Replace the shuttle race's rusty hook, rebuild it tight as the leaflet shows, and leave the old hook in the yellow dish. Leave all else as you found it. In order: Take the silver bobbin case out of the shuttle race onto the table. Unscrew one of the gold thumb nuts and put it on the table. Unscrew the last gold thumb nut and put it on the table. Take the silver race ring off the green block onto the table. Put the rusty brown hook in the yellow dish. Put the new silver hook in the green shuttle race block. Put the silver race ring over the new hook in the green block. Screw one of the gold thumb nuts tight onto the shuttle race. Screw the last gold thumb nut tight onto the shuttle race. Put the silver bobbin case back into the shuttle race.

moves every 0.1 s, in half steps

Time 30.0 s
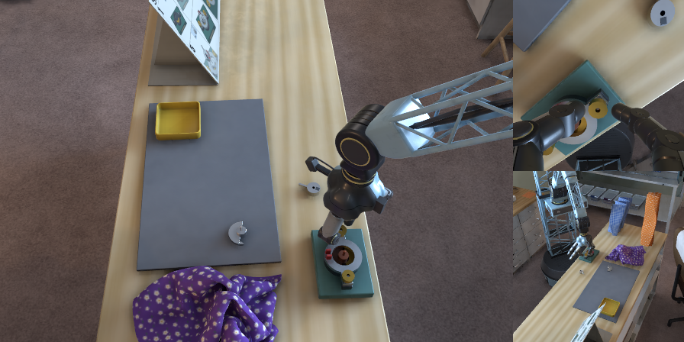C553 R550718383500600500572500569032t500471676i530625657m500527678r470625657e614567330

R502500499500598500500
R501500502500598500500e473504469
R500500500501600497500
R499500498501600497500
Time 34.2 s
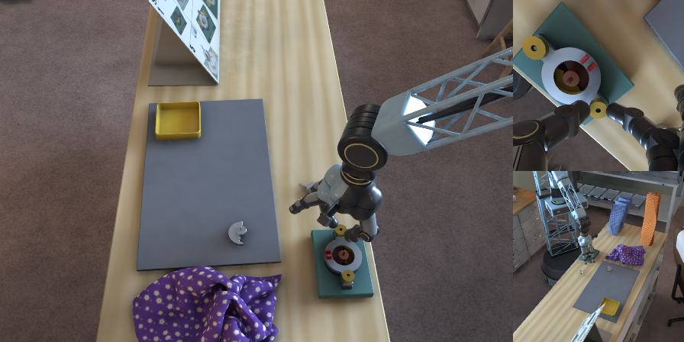C553 R550718383500600500421500561019t500478675i530599675m500520678r470600675e626570346

R502500499500402500500e531514542
R502500499500404500500
R501502502500404500500
R500502500500406500500
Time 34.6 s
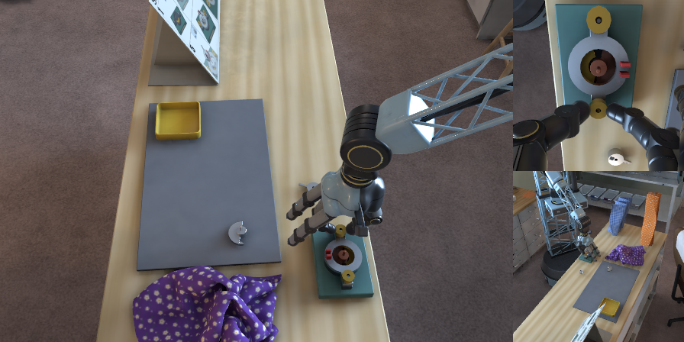C553 R550718383500600501400500492018t500478675i530599675m500520678r470600675e632573354

R502500499500408500500
R502502499499420498500
R500502500499436498500
R500500500500464500500
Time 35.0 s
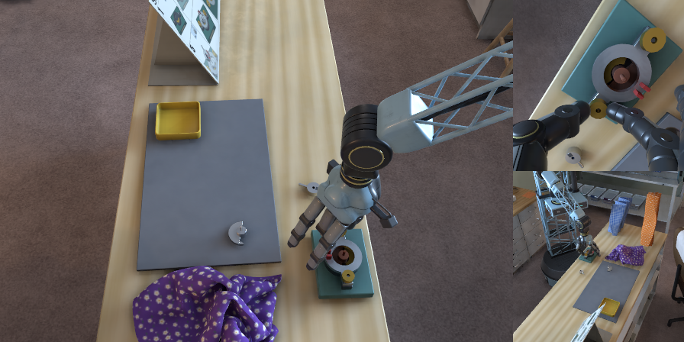C553 R550718383501600501419501441018t500478675i530599675m500520678r470600675e637576361

R502500499500488500500
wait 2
Rt500504499m500492498
Rt500501500m500499500
Rt500499500m500501500
hold
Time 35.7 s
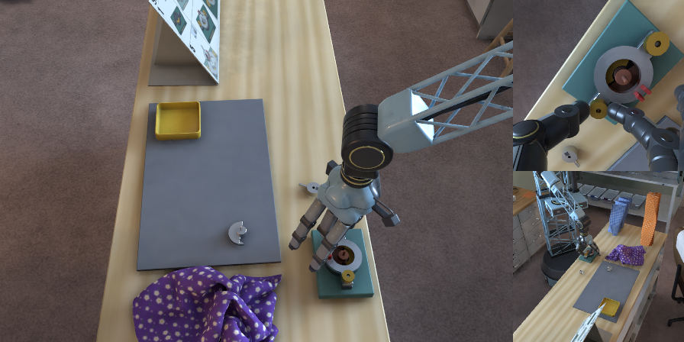C553 R550718383501600501421501439021t500477676i530599675m500521679r470600675e637576361

Rt500499500m500500499
Rt500498500m500501500
Rt500495500m500504500
Rt500493500i500512492m500506500r500512493
Rt500496500i500518488m500504500r500515491
Ri500519487r500514491
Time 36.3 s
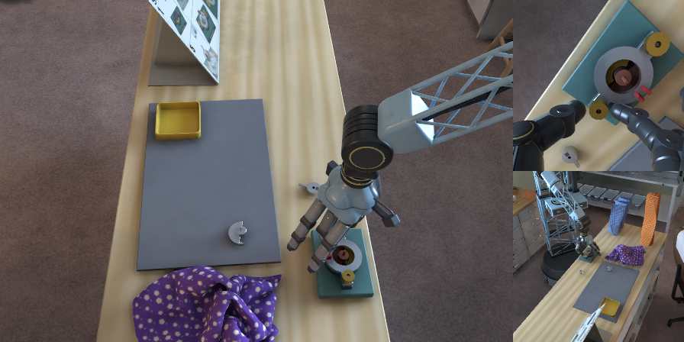C553 R550718383501600501421501439032t500471676i530608670m500526678r470609670e637576361

R500500500500512500500i500515489r500508494e504502502
R501500502500534500500i500509493r500505496
R501500502500558500500i500506495r500505496
R497500499500580500500r500505496
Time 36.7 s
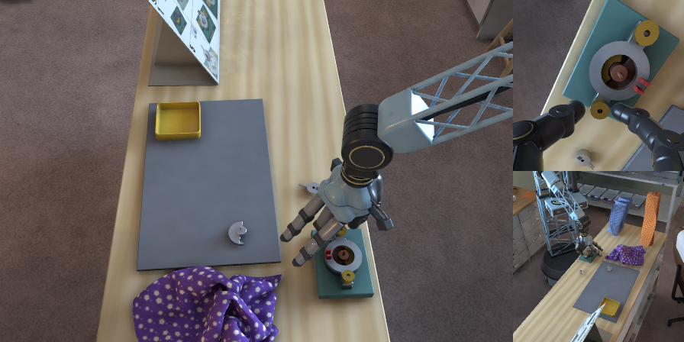C553 R550718383501600500408501460032t500471676i530623659m500527678r470615665e636575359

R499498498500592500500r500505496
R500498500500594500500r500505496
R500498500500594500500r500505496
R501500502502596499500r500505495e476486465
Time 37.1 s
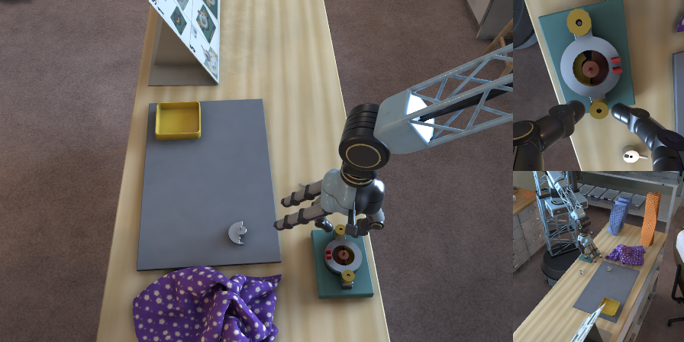C553 R550718383501600500402501521032t500471676i530624657m500527678r470620661e630571351

R500500500502598499500
R500500500500600500500
R500498500501600502500
R500498500500598500500
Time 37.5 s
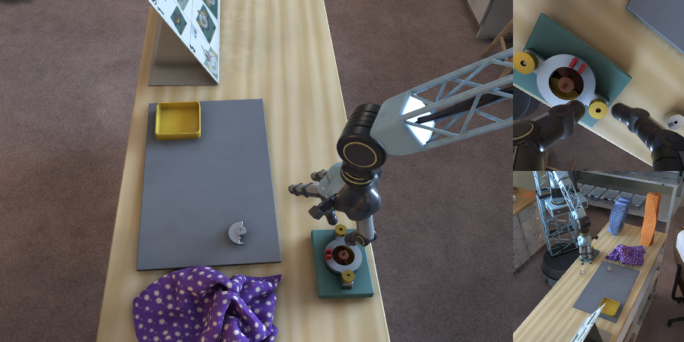C553 R550718383500600500452500588032t500471676i530624657m500527678r470624657e624569343

R500500500500598500500
R500500500502600499500e473494465
R502498499502600499500
R502498499500598500500
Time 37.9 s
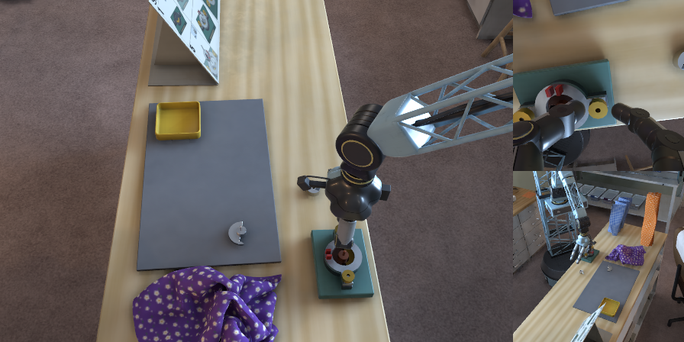C553 R550717383500600500526500597032t500471676i530624657m500527678r470624657e618568335

R500500500500598500500
R499502498500598500500
R499500498502598499500
R500500500501600497500
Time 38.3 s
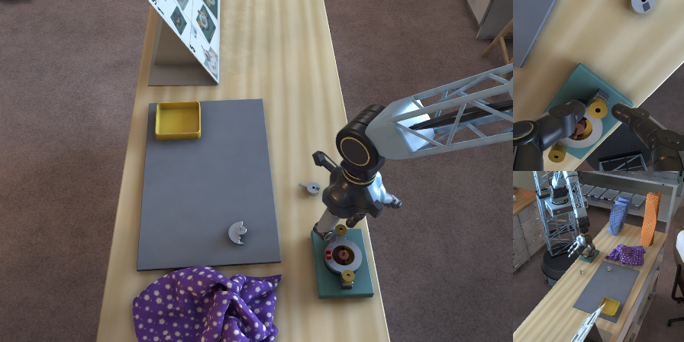C553 R550718383500600500585500553032t500471676i530624657m500527678r470624657e611567327

R500500500500600500500e472504467
R500500500500598500500
R500498500500598500500
R499500498502590499500
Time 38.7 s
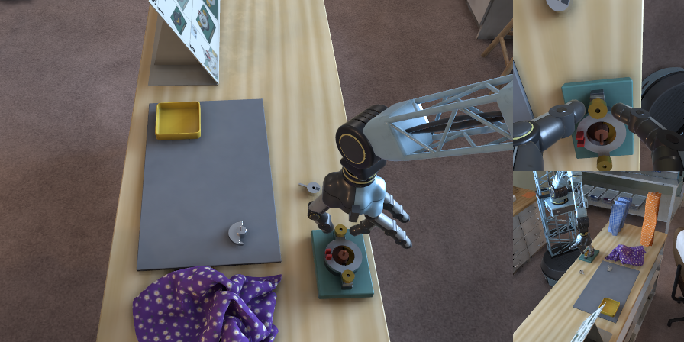C553 R550717383500600500598500479032t500471676i530624657m500527678r470624657e605568319

R500500500501572497500
R500500500499546498500e489506488
R500502500500520500500
hold
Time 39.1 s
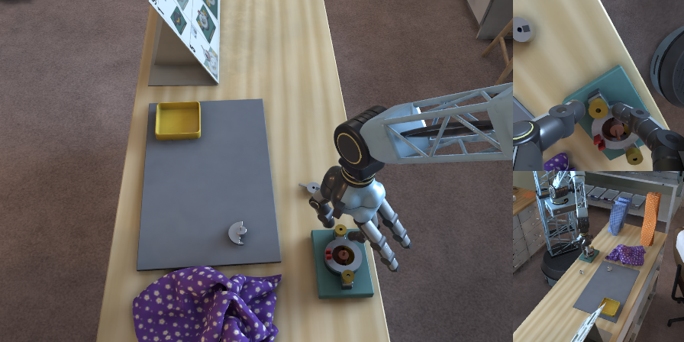C553 R550718383500600500583500445032t500471676i530624657m500527678r470624657e602570316

hold
hold
Rt500503500m500496500
R500498500t500505500m500494500
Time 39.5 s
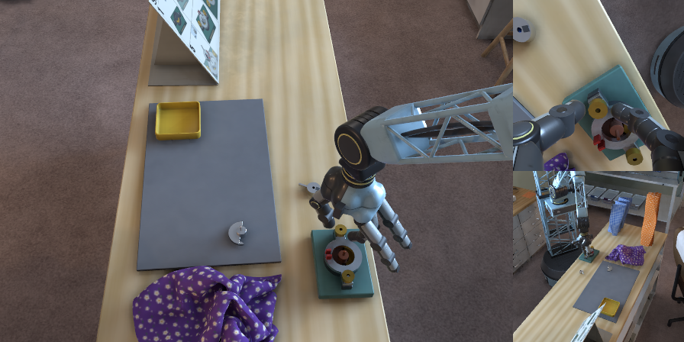C553 R550718383500600500583500444031t500471676i530624657m500526678r470624657e602570315

hold
Rt500505500m500494500
Rt500505500m500494500
Rm500499500
Rt500502499i500499500m500495498r500499501
Rt500505498i500496503m500490496r500496504
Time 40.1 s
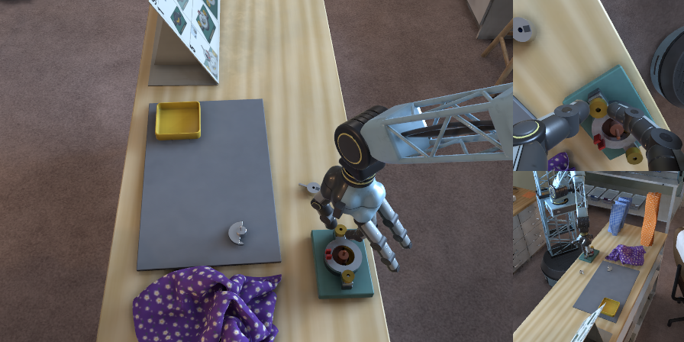C553 R550717383500600500583500445020t500477676i530624658m500521679r470624657e602570315

R500500500500488500500t500508497i500493506m500485494r500493506
R500500500500466500500i500492506r500493506
R501500502500442500500t500508497i500492506r500492506
R501500502500418500500i500492506r500492506
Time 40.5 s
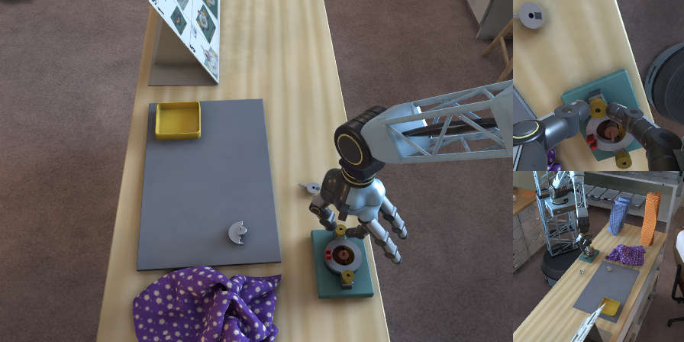C553 R550717383500600500594500466018t500477676i530615664m500519678r470617663e604569318

R501500502500404500500i500492505r500492506
R501500502500400500500i500492505r500492505
R500500500500400500500i500492505r500492505
R500500500498400501500i500492505r500492505e534496543
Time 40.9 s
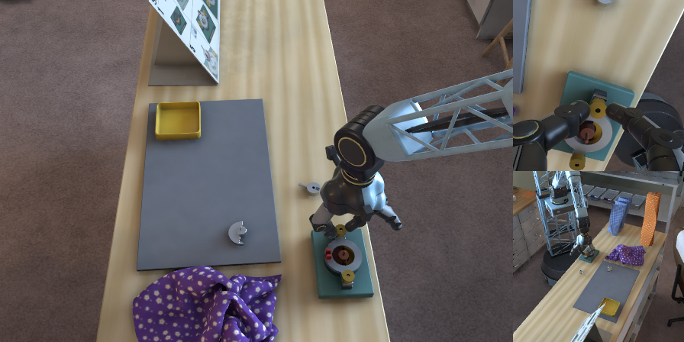C553 R550717383501600501592499540018t500478675i530606670m500519678r470607670e610568325

R500500500498400501500i500492505r500492505
R501500502500402500500i500492504r500492504
R500500500500402500500
R500500500498400501500
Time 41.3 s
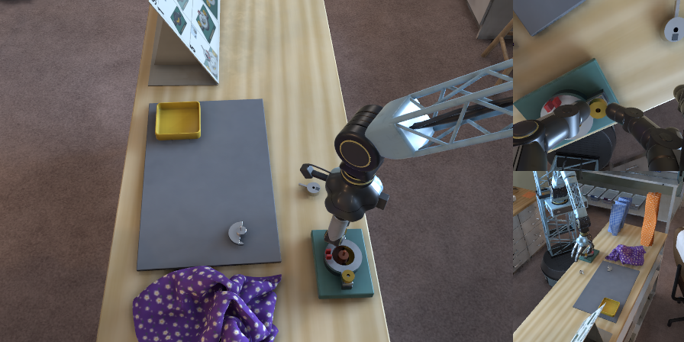C553 R550717383501600501539499592018t500478675i530597675m500519678r470598675e616567333

R500500500498400501500i500497501r500496501e533504541
R500500500500400500500
R500500500500400500500
R500500500498402501500
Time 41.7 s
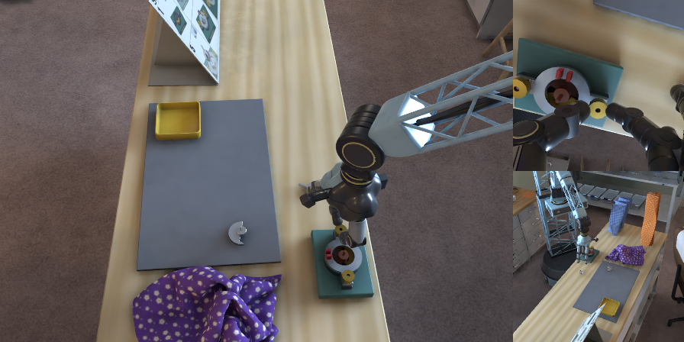C553 R550717383501600501474499596018t500478675i530595676m500519678r470594676e622568341

R500500500498402501500
R502500499500400500500e531512542
R502502499500400500500
R502502499500402500500
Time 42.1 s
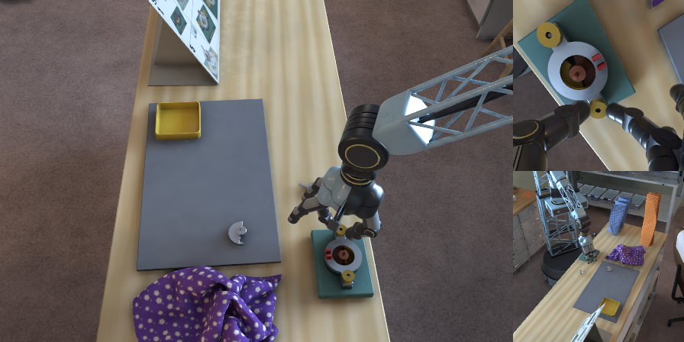C553 R550717383500600501414500552018t500478675i530594676m500519678r470594676e629571350

R502500499500404500500
R502502499499406498500
R502502499497406499500
R502500499498412501500e530520541
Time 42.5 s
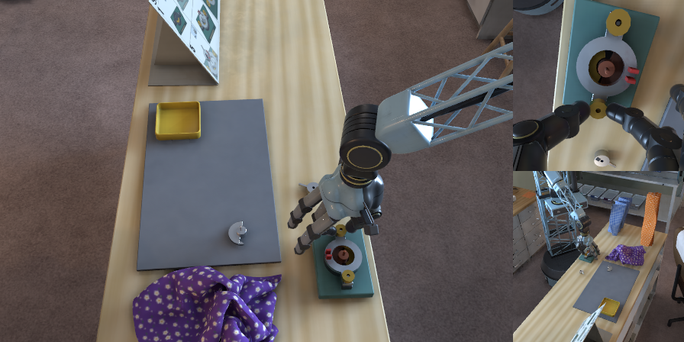C553 R550717383501600501404501472018t500478675i530594676m500519678r470594676e634574357

R503502501500428500500
R503502501500450500500
R502500499500478500500
R502500499500496500500
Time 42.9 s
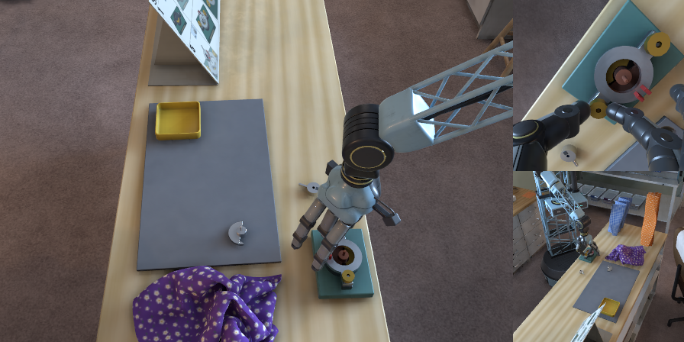C553 R550717383500600501422501437018t500478675i530594676m500520678r470594676e638577362

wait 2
Rt500504499m500491498
Rt500501500m500498500
Rt500499500m500501500
hold
R500502500t500499500m500500499
Rt500498500m500500499
Rt500495500i500502499m500504500r500502499
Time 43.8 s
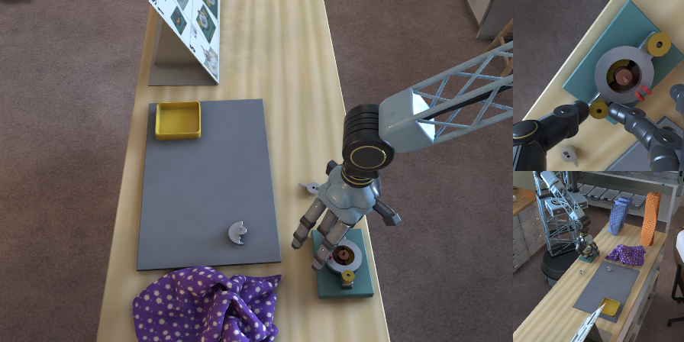C553 R550718383500600501422501438022t500477675i530594676m500522678r470594676e638577362

Rt500495500m500505500
Rt500497500
Ri500513493r500513494
R500500500500508500500t500499500i500517491r500516491
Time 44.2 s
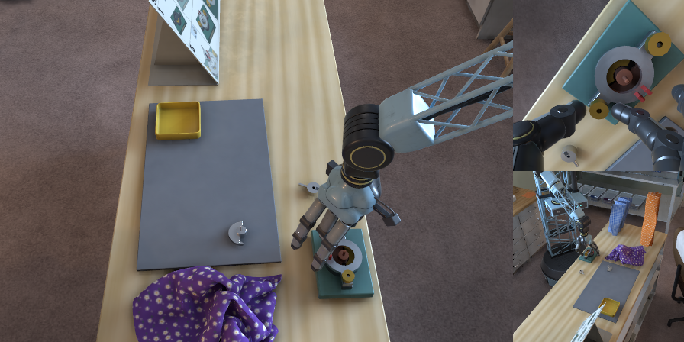C553 R550718383500600501422501438031t500473675i530598674m500526678r470598674e638577362

R500500500500528500500i500517490r500520488
R500500500500552500500i500515490r500518488
R500498500500576500500i500513490r500514490
R500498500500590500500i500510492e478484469
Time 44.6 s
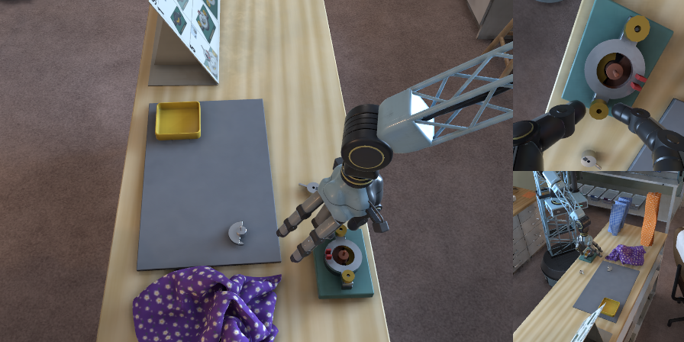C553 R550718383500600500404500471032t500472675i530619662m500527678r470622660e635574357

R500498500500594500500r500503497
R501500502500594500500
R500498500500596500500r500503497
R500500500500598500500i500501499r500504496
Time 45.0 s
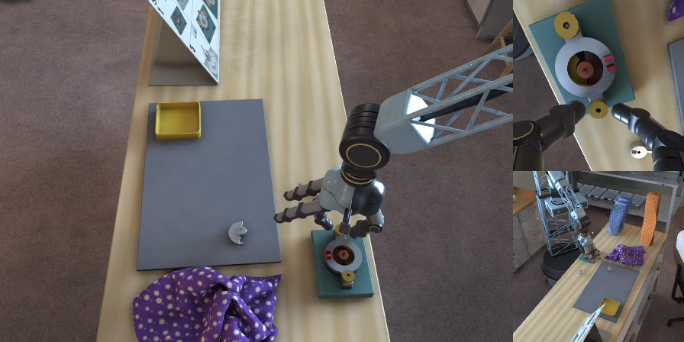C553 R550718383500600500409500542032t500472675i530624658m500527678r470621660e629571350

R500500500500600500500e473490465
R500498500502600499500
R502498499502598499500
R499500498500598500500
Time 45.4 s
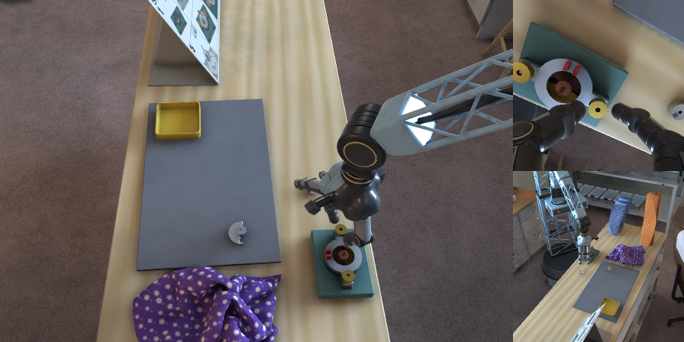C553 R550717384500600501455500589032t500472675i530624657m500527678r470622660e623568341

R500500500500600500500
R500500500500600500500e475496468
R499498498500598500500
R501500502500598500500
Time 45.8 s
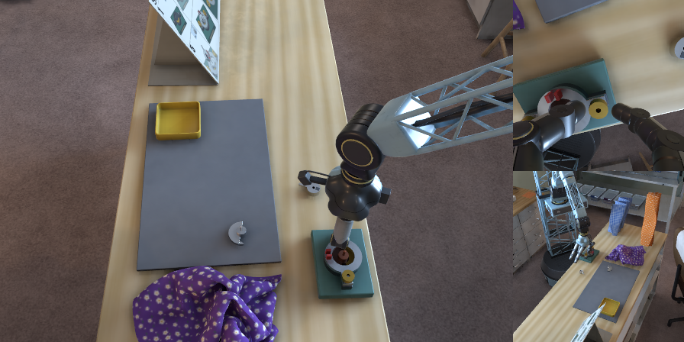C553 R550717383500600500538500593032t500472675i530625657m500527678r470622660e617567334

R500500500502598499500
R501500497502598499500
R501500497500600500500
R500500500500600500500e473504469
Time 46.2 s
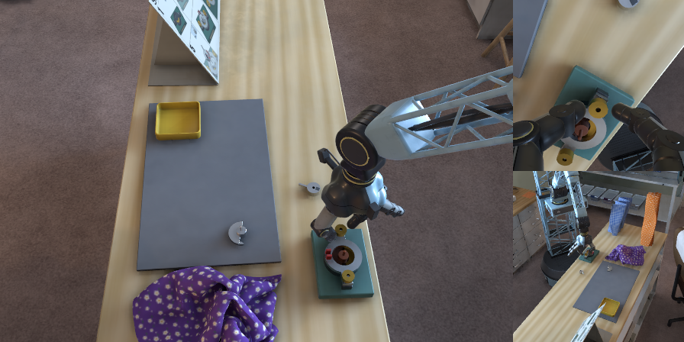C553 R550717383500600500587500549032t500472675i530625657m500527678r470622660e610567325

R500500500499598498500
R500500500499598498500
R500500500502594499500
R500500500502578499500
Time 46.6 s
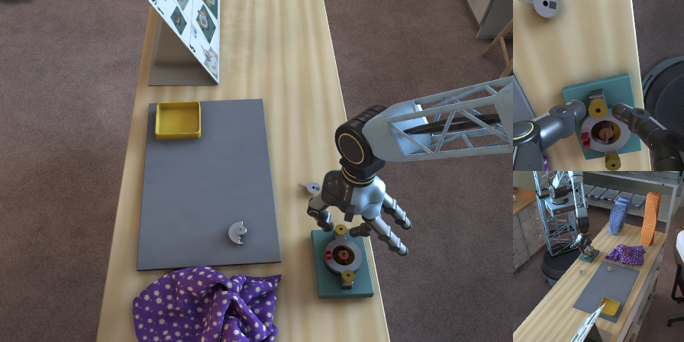C553 R550717383500600500595500468032t500472675i530625657m500527678r470622660e604569318

R500500500500556500500
R500500500500528500500
hold
hold
